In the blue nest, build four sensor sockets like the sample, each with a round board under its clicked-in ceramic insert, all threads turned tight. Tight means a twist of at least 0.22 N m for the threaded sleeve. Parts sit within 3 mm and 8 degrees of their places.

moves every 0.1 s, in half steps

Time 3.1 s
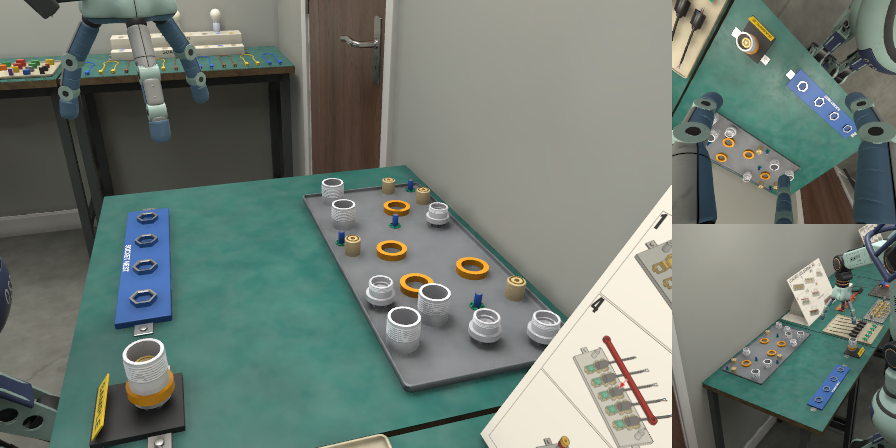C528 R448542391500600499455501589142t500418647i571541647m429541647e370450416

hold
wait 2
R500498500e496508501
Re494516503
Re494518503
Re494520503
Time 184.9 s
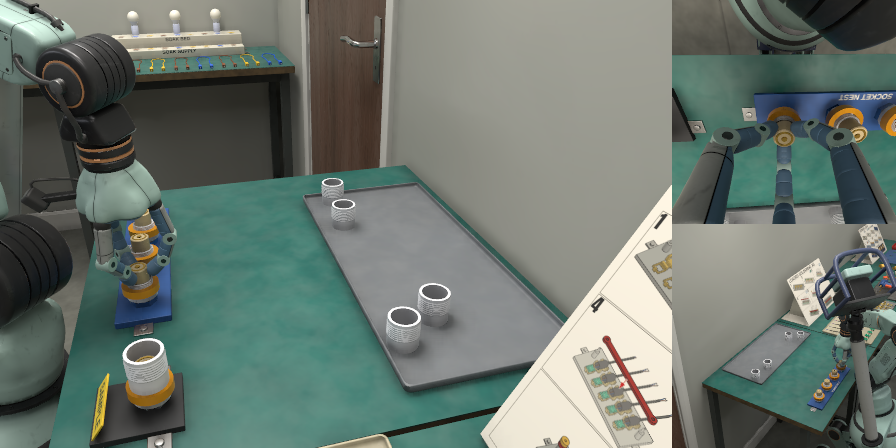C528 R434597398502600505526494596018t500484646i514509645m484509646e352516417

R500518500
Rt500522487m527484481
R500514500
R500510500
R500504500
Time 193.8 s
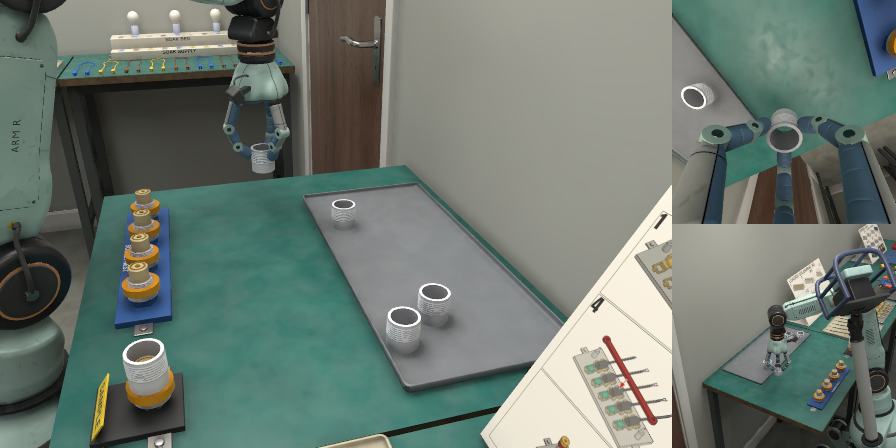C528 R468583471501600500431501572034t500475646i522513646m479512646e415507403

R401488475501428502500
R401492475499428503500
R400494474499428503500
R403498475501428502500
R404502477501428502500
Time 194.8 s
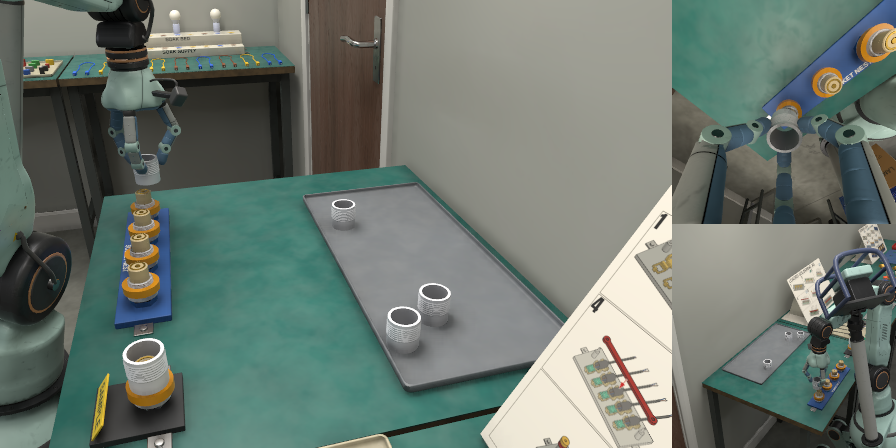C528 R421583459501600500417501445034t500475646i522513646m479512646e410508374

R483514496499436503500
R493510498501448502500
R498506501501466502500
R500504500501484502500
R500502500500494500500
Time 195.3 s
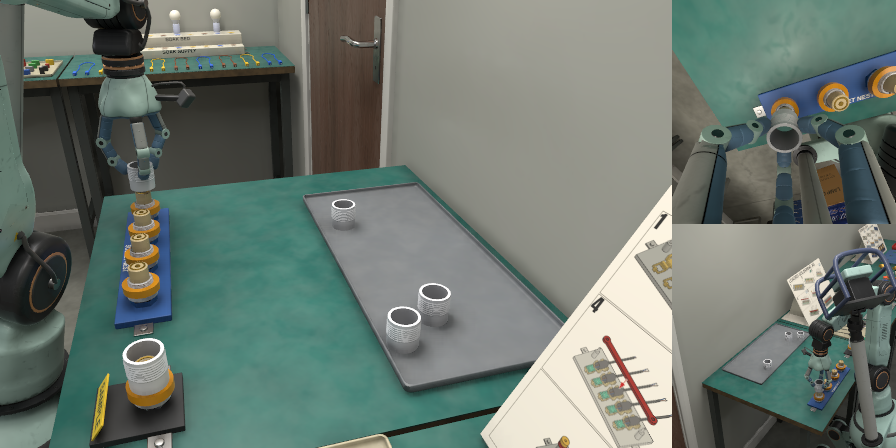C528 R419586458499600500446499416034t500475646i522513646m479512646e410508373

hold
hold
R498504501
R497510499502500499500
R497518499
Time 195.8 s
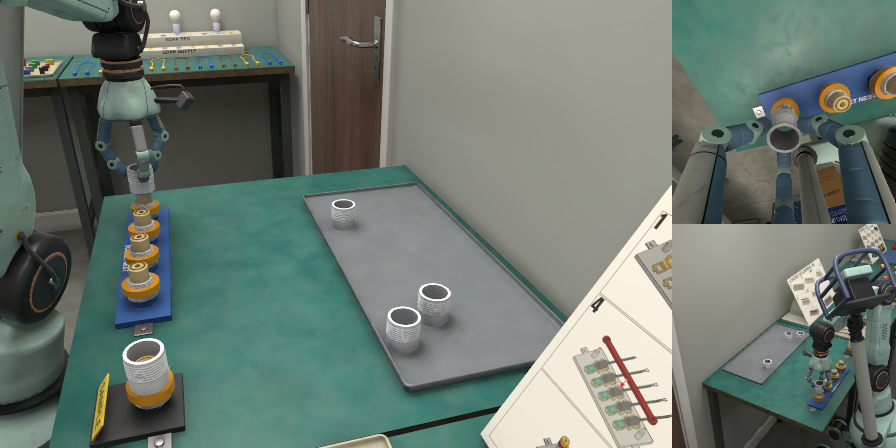C528 R419587458500600501447500415034t500475646i522513646m479512646e410508373

R499524498
R500522500
R500514500
R500512500
R500510500
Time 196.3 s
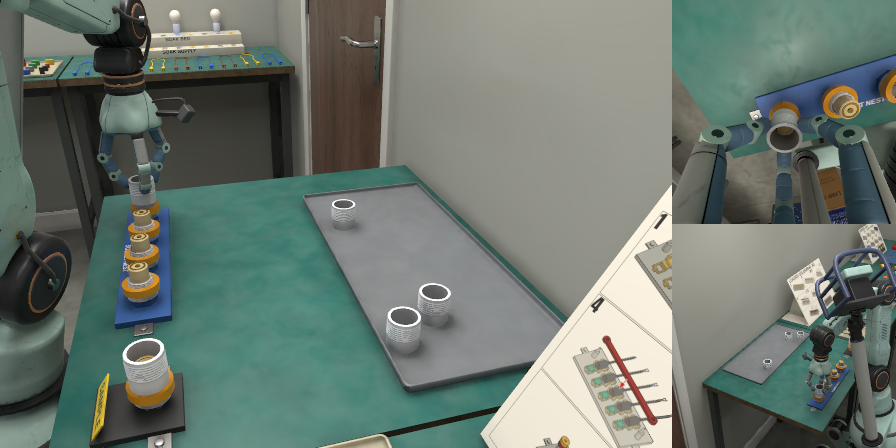C528 R419592458500600500447500415034t500475646i522513646m479512646e410508374

R500506500i488491494
R500504500
hold
R500504500
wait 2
R500504500500530500500
R500504500499564498500
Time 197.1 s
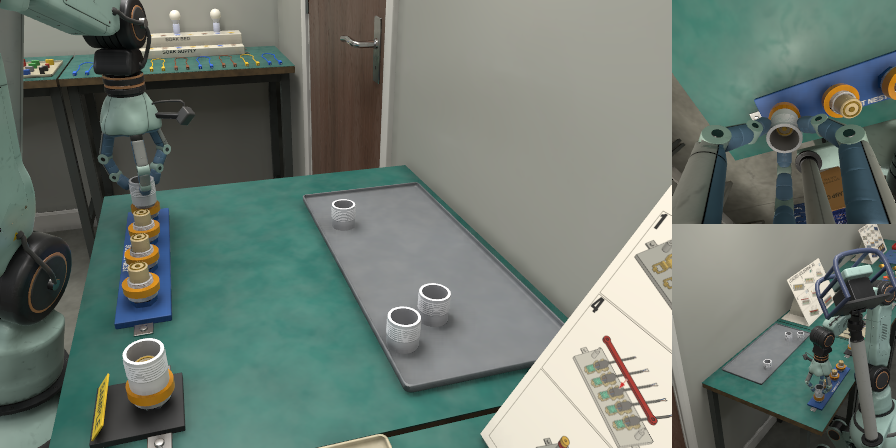C528 R419593458500600501439501421034t500475646i523512645m480513646e410508374

R500504500499586498500
R501504502500600500500
R501504502498606501500t500511495i487493495m511492495
R500504500498610501500
R500504500500608500500
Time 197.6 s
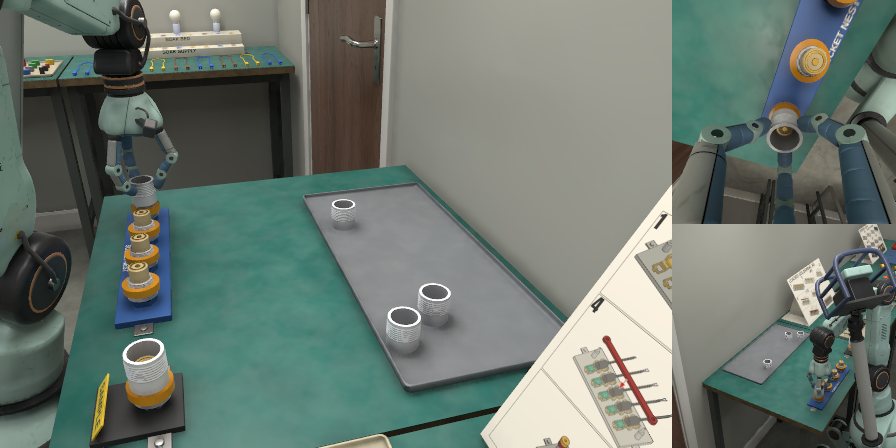C528 R419593458501600500400501500034t500476646i523512645m480513645e410508375

R500504500500610500500
R501504502500610500500
R501504502500610500500
R500504500498610501500
R500504500498610501500i486493495m510491495
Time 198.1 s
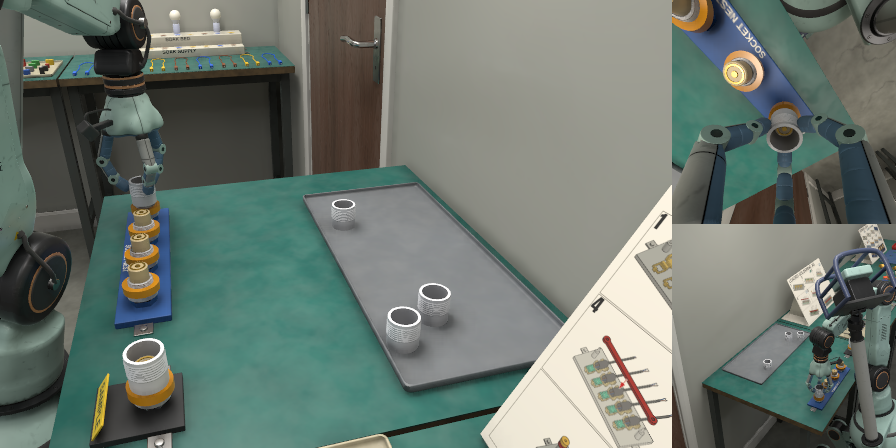C528 R419593458501600499448501586034t500475645i523512645m480513645e410508375

R500504500500610500500
R500504500500608500500
R500504500500610500500
R500504500500608500500
R500504500500608500500
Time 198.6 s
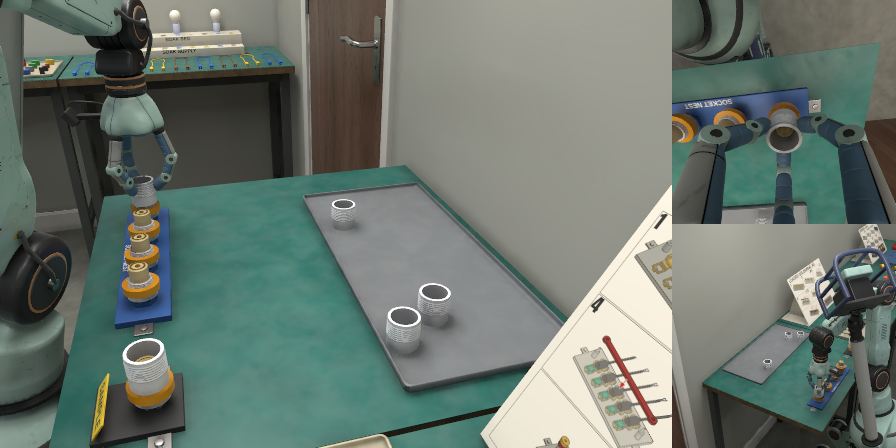C528 R419593458500600499546501589034t500475645i523512645m479512645e410508375

R500504500500610500500
R500504500498608501500
R500504500498610501500
R500504500500610500500
R500504500500610500500
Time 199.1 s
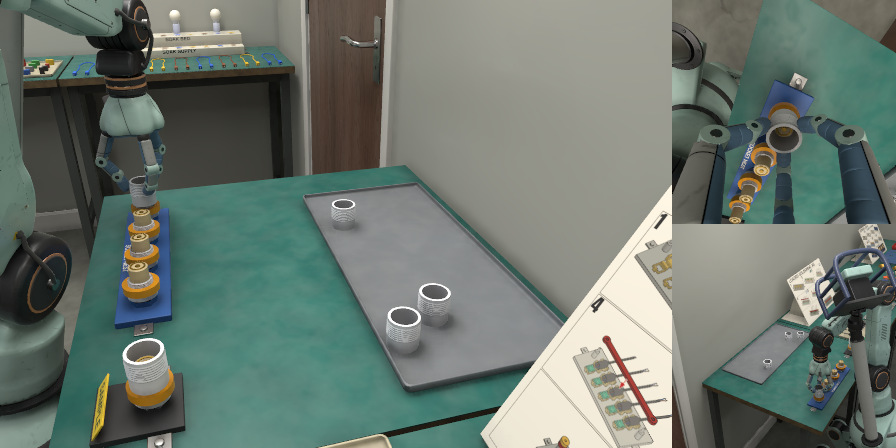C528 R419593458499600500599501517034t500475646i522512645m479512645e410508375

R500504500500608500500
R500504500497608499500
R500504500498608501500
R498504501500606500500
R498504501500596500500
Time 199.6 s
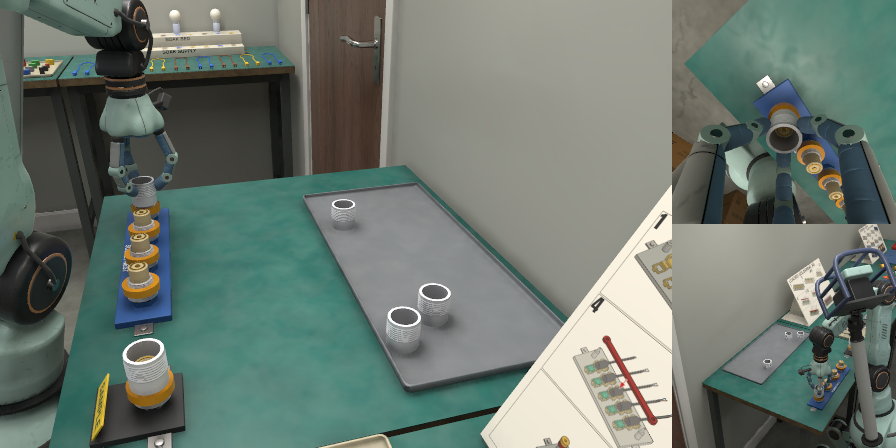C528 R419593458499600501558501419034t500475645i522512645m479512646e410508374

R500504500500576500500
R500504500500544500500
hold
hold
R500502500498502501500t500509497i491494496m509494496
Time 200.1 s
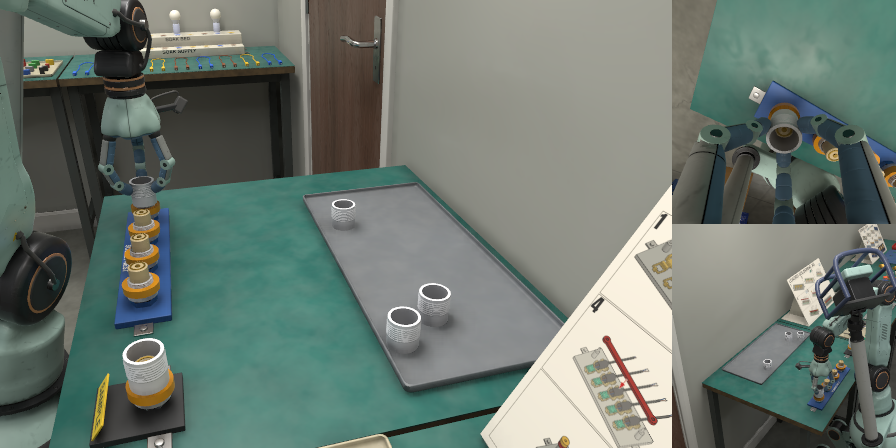C528 R419593458500600501526501404034t500475645i522512645m479512646e410508374

Rt500503499i497498499m503498499
R500502500500498500500t500499500i501501500m499500500
R500500500500488500500t500497500i503502500m497501500
R500502500500462500500t500496500i503502500m497502500
R500502500500434500500
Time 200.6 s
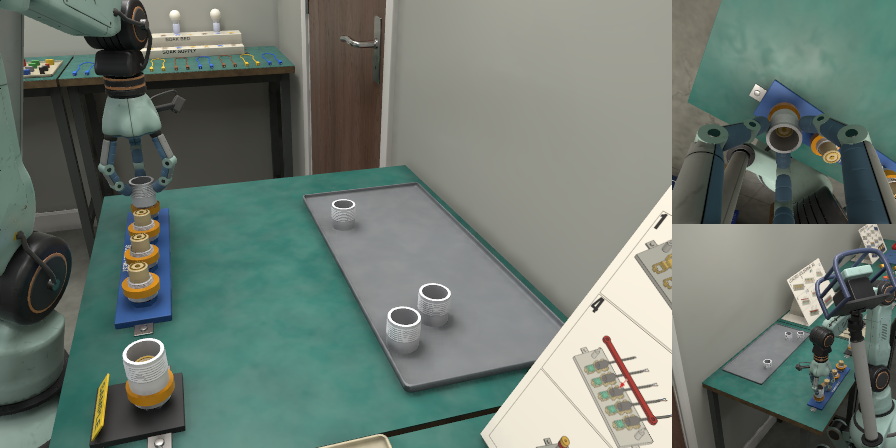C528 R419593458499600500539501408040t500472646i525514646m476513646e410508374

R500500500500412500500
R500498500500398500500t500499500m498501500
R500498500502392499500t500498501i501501501m497501501
R500500500502392499500i502501501m497502501
R500500500500394500500
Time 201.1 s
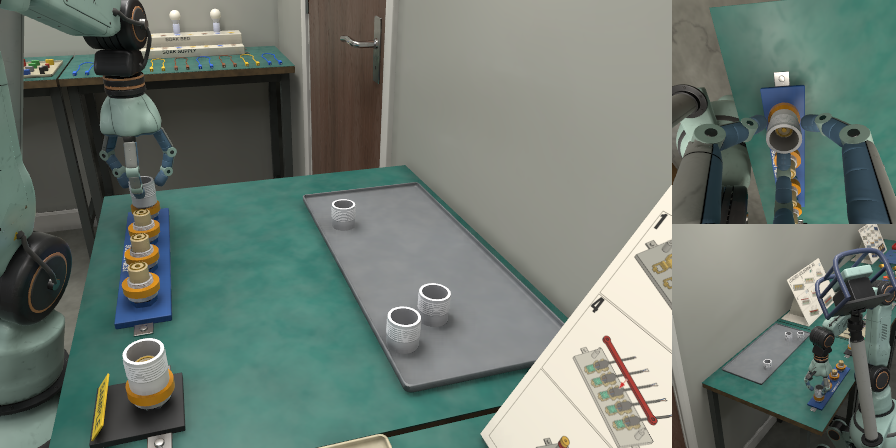C528 R419593458500600500597500477046t500469646i527515646m473515646e410508374

R500500500500390500500t500499500
R500500500500390500500
R500498500500392500500
R500498500501392502500
R500500500501392502500
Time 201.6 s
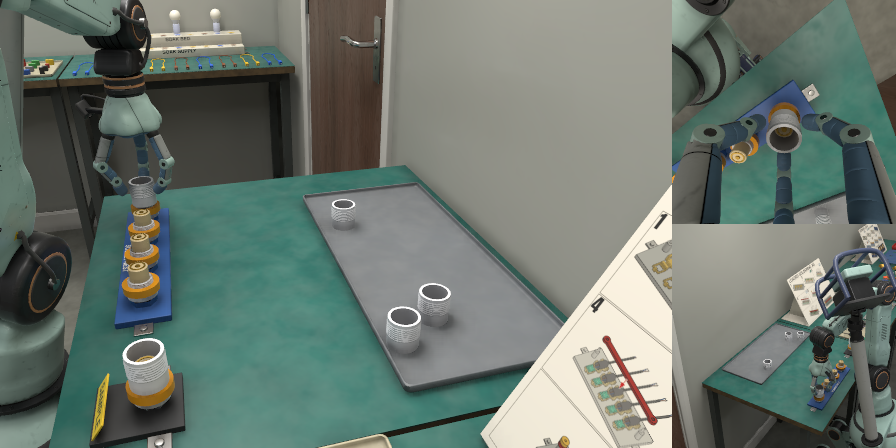C528 R419593458500600500570500571048t500468647i528516647m472516647e410508375

R502500499502390499500
R502500499502390499500
R502500499500392500500
R500500500500392500500
R501500502500392500500
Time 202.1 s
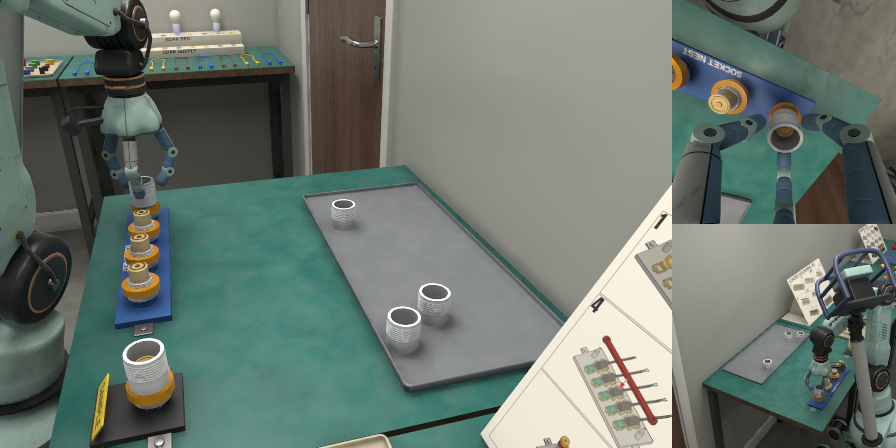C528 R419593458500600500475500597048t500468647i528516647m472516647e410508374

R503500501500392500500
R503500501500392500500
R501500502500390500500
R501500502500392500500
R501500502501392502500
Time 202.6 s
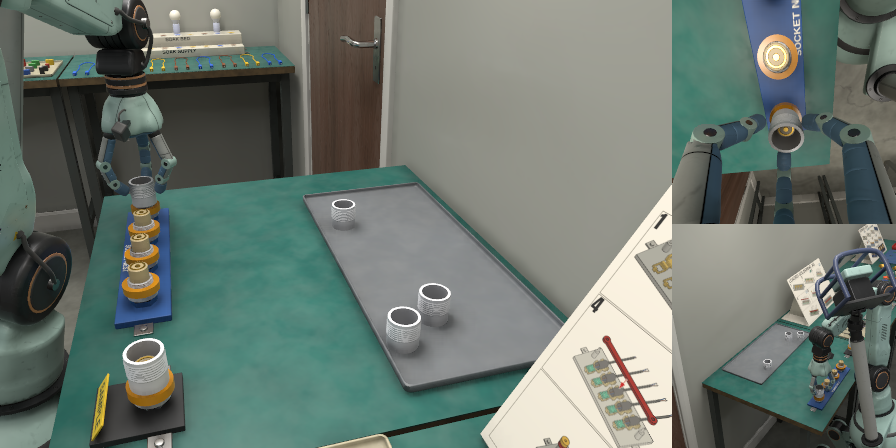C528 R419593458500600500404500527048t500468647i528516647m472516647e410508375

R498500501503394501500
R498500501502394499500
R500500500500406500500
R501500502500426500500
R500500500500458500500
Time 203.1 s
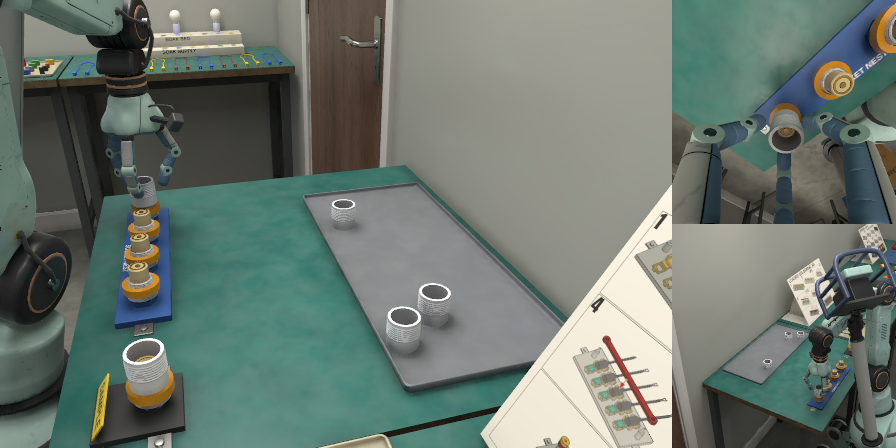C528 R419593458500600500419500442048t500468647i528516647m472516647e410508375

R500500500500486500500
hold
hold
Rt500505500i496498500m505497500
hold
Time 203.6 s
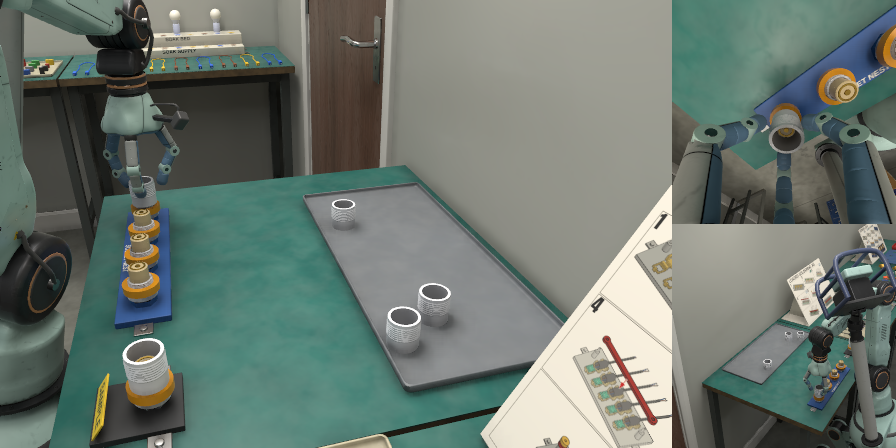C528 R419593458500600500422500437044t500470647i526515647m474515647e410508375

Rt500505500i496498500
Rt500505500i496498500m505497500
Rt500505500i499500500m501500500
Rt500505500
Rt500501500i497499499m503498499
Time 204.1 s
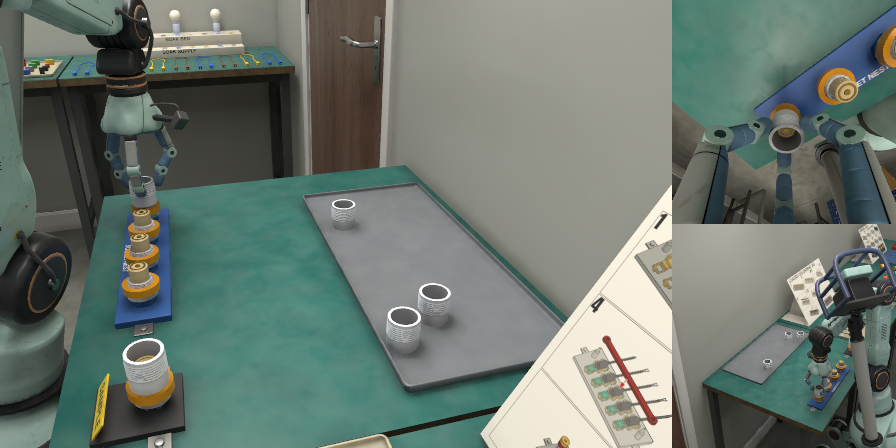C528 R419593458500600500422500437037t500477647i525514647m476514647e410508375

Rt500504498i491495496m510494496
Rt500508496i485491494m515491493
Rt500511495i483490493m518490492
R500500500500504500500t500511495i484491493m517491493
R500500500500530500500i484492493
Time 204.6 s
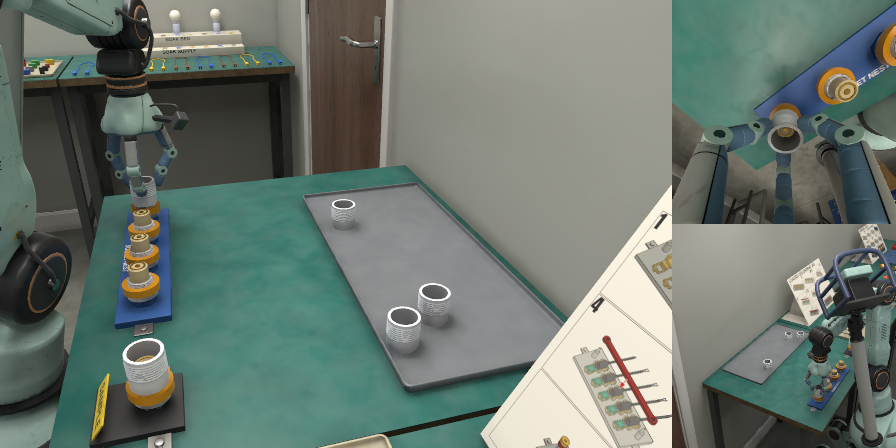C528 R419593458500600500420500441034t500477646i523512646m478512646e410508375

R500502500500560500500m516492493
R499502498500584500500
R501502497500602500500
R501504497499608498500
R499504498497610499500
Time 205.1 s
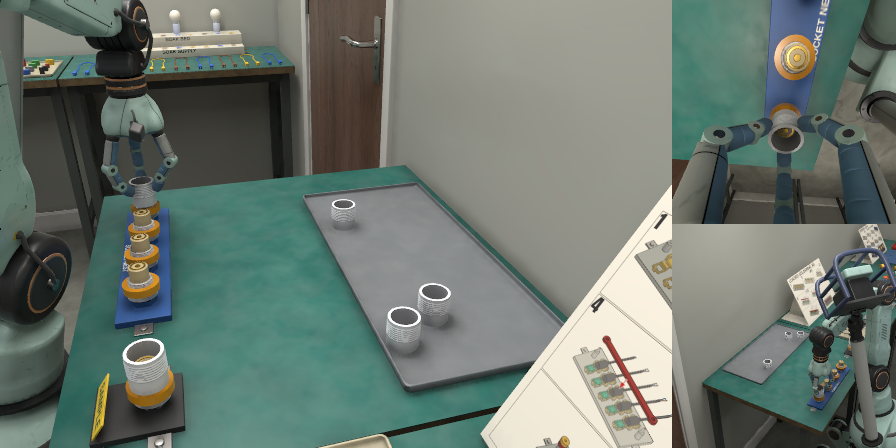C528 R419593458500600500403500524033t500477646i523512646m479512646e410508375

R499504498498612501500
R500504500500612500500
R499502498500610500500
R497502499500610500500
R498504501498610501500i483494493m515491493
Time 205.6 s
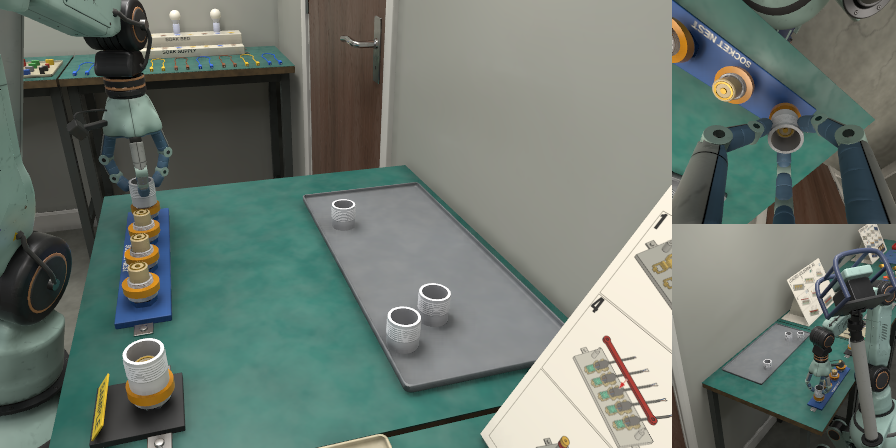C528 R419593458500600500472500596034t500477646i523512646m479512646e410508374

R498504501498612501500
R498504501500610500500
R498504501500610500500
R498502501498610501500
R498502501498610501500
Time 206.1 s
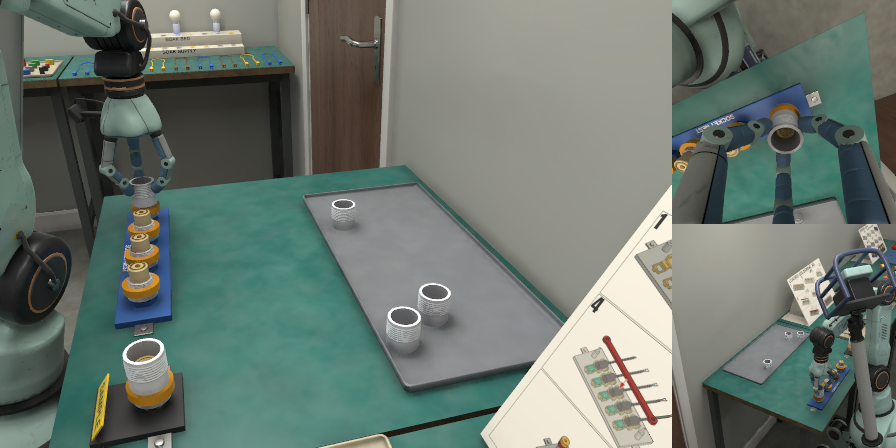C528 R419593458500600500569500572033t500477646i523513646m478512646e410508375

R498504501500610500500
R499504503500610500500
R499504503500610500500
R499504503499610498500
R501502502500610500500
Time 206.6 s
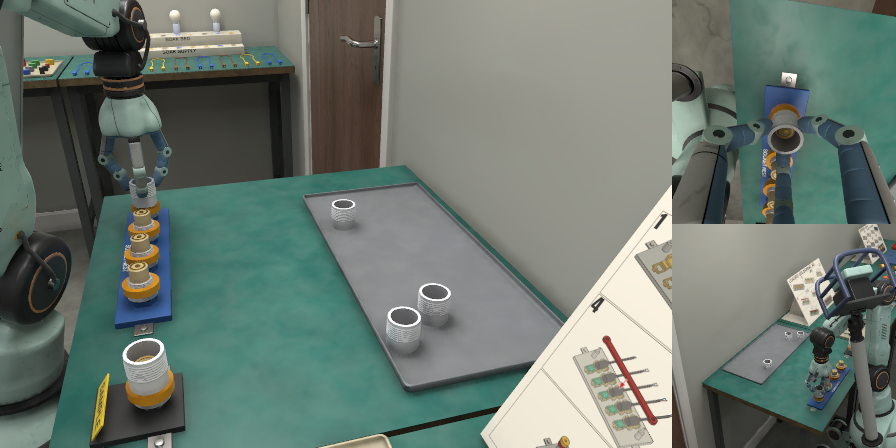C528 R418593458500600500597500476034t500477646i522513646m478512646e410508375

R501502502500610500500i484492494m517493493
R501504502500610500500
R501504502500608500500
R501502502498594501500
R501502502498574501500
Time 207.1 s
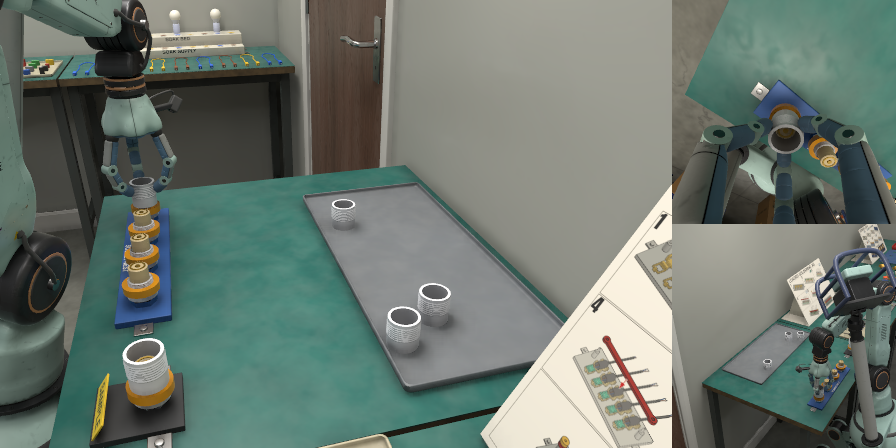C528 R419593458500600500536500407034t500477646i523513646m478513646e410508375

R500504500500542500500
hold
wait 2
R501502502t500505498i491496497m508496497
R501500502t500499500i499500500m501500500
R500500500500496500500t500498500i502501500m498501500
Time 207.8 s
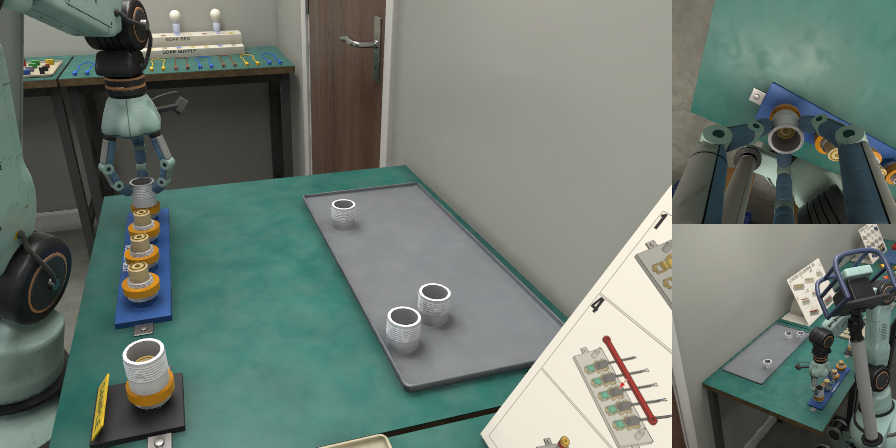C528 R419593459500600500524500403036t500476646i524513647m477513647e410508376

R500502500500488500500t500496500i504502500m497502500
R500502500500462500500t500493500i505503500m495503500
R500500500500432500500m495503500
R499498498502410499500i501501500m497502500
R499500498502396499500t500498501
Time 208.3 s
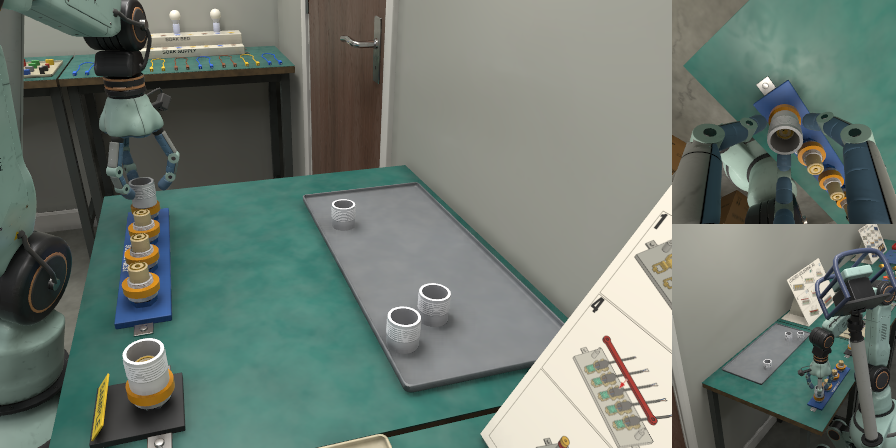C528 R419593458500600500573500431048t500469646i529516647m472516647e410508375

R499500498500392500500
R499500498500392500500
R499500498501392502500
R499500498501390502500
R500498500500390500500
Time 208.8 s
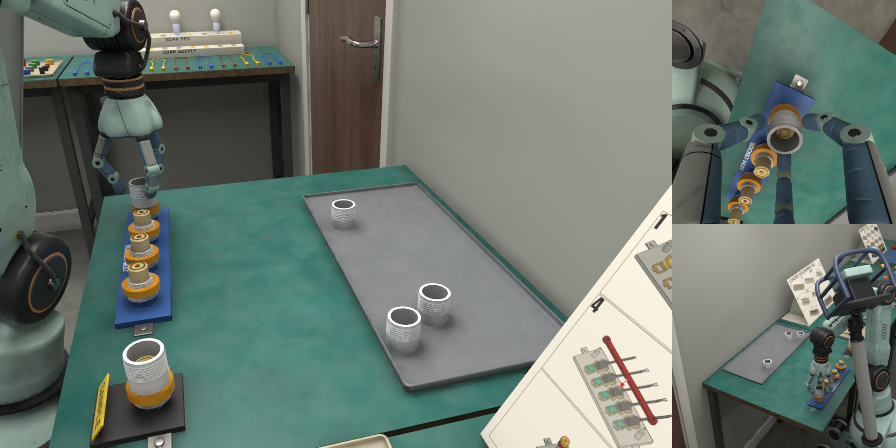C528 R418593458500600500596500528049t500468647i528516647m472517647e410508375

R502498499500392500500
R502500499500392500500
R502500499500392500500
R502500499500390500500
R502500499501390502500
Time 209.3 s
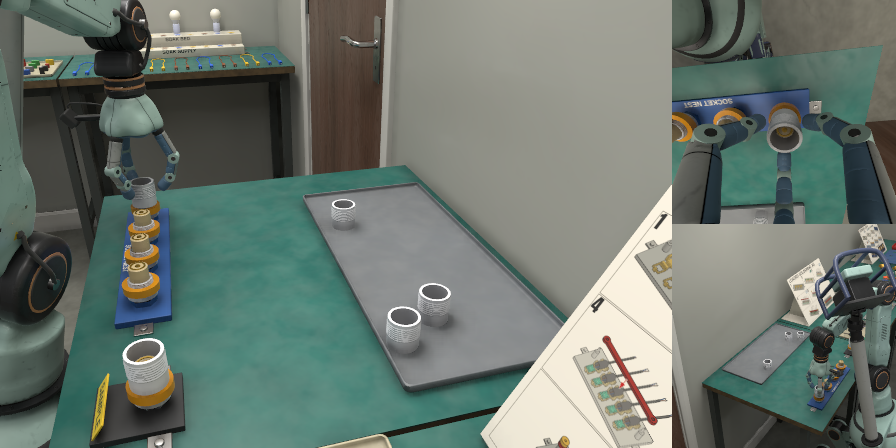C528 R419593458500600500525500597049t500468647i528516647m472517647e410508375

R500500500501390502500
R501500502502392499500
R503500501502392499500
R502500499500392500500
R500500500500390500500
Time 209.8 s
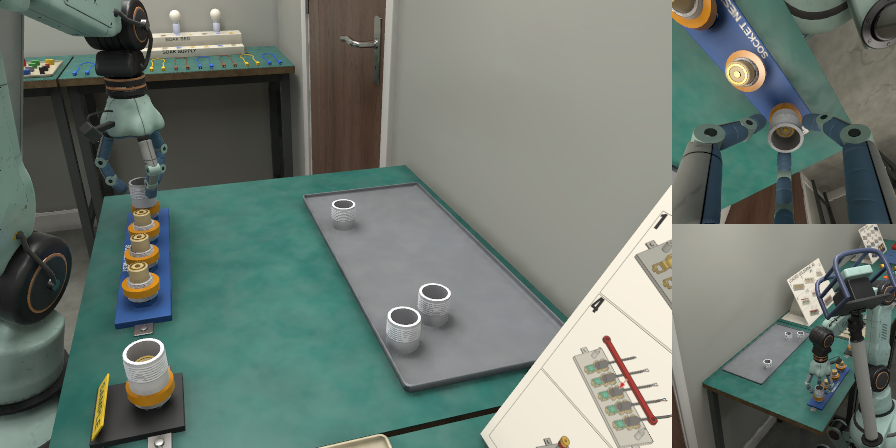C528 R419593458500600500429500571049t500468647i528516647m472517647e410508375

R501500502500390500500
R501500502500390500500
R501500502500392500500
R501500502502392499500
R501500502503394501500
